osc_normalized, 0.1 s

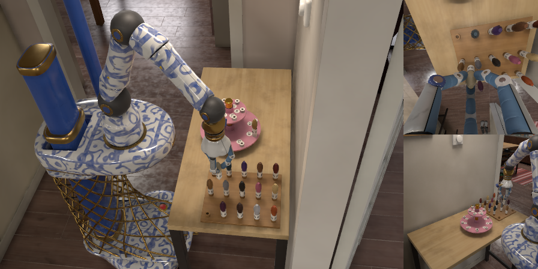R 427 -160 977, 1 0 -100, 79 -62 1, 14, tips 0 -15 146, 13 7 146, -13 7 146. Base. Camera 601 -1028 2070, -16 67 -73, 99 15 -9

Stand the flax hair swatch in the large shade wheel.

[0.044, 0.135, 0.025, 0.000, 0.000, 0.000, 1.00, 0.000, 0.000, 0.000, 0.000, 0.000, 0.000, 0.000, 0.000, 0.000, 0.000, 0.000, 0.000]
